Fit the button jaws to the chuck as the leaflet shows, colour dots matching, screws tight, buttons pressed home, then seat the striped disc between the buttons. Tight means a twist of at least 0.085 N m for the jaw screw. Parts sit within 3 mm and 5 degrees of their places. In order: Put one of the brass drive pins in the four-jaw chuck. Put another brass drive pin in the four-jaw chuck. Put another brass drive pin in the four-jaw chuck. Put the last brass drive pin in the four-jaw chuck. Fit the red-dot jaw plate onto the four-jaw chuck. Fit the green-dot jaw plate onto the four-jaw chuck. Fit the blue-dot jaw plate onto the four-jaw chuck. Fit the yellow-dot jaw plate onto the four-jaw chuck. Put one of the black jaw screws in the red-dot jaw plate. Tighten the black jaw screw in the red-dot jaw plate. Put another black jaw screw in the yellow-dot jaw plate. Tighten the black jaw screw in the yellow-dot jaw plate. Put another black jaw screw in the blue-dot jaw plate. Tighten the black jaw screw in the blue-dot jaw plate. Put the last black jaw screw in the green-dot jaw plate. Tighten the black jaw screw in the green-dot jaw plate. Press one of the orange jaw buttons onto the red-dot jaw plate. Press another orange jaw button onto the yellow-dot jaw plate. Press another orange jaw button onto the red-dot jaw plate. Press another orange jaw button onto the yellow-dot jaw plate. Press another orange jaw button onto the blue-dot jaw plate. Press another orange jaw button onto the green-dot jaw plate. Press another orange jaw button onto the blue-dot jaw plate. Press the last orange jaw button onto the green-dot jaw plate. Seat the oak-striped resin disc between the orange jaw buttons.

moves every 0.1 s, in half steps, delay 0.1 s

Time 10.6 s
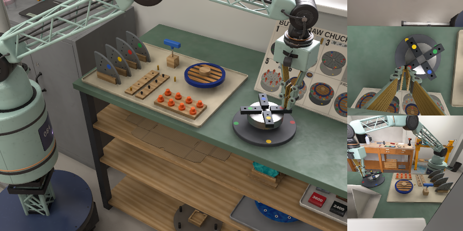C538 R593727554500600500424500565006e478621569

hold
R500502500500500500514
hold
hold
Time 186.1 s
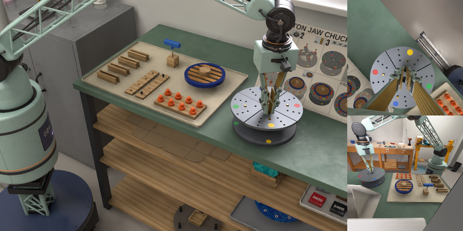C538 R574725545500600500400500496008e465601564

R499500498500586500500
R499500498500588500500
R499500498500588500500
R500500500500586500500
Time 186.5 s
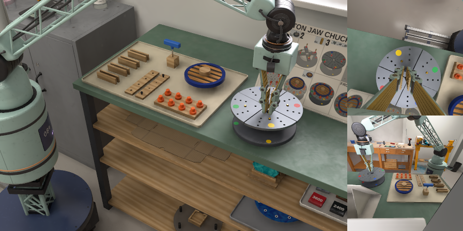C538 R574725545500600500417500555008e465600564

R500500500501586502500
R500500500500588500500
R499500498500588500500
R499500498500586500500
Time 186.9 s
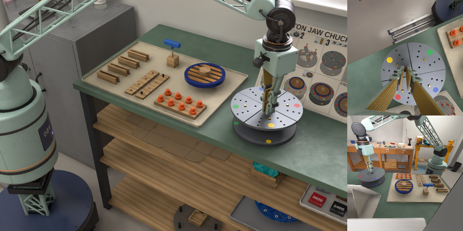C538 R574725545500600500465500594008e465601564

R499500498500586500500
R500500500500586500500
R500500500500588500500
R500500500500588500500
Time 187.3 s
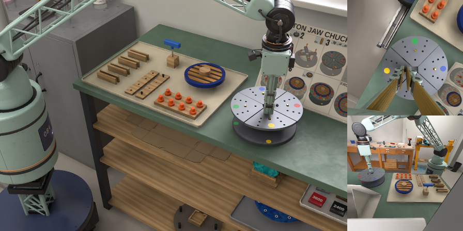C538 R574725545500600500526500597008e465600564

R500500500500586500500
R500500500500586500500
R500500500502586499500
R500500500502586499500
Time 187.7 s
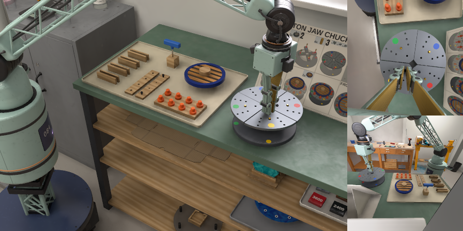C538 R574725545500600500578500563008e465600564

R500500500500586500500
R500500500500584500500
R500500500500582500500
R500500500502582499500
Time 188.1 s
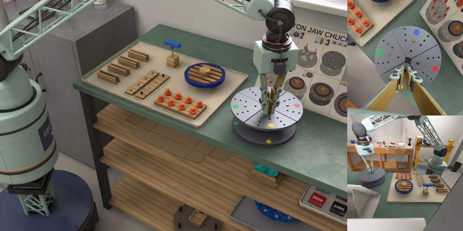C538 R574725545500600500600500506008e465600564

R500500500500584500500
R500500500500584500500
R500500500500584500500
R500500500502584499500
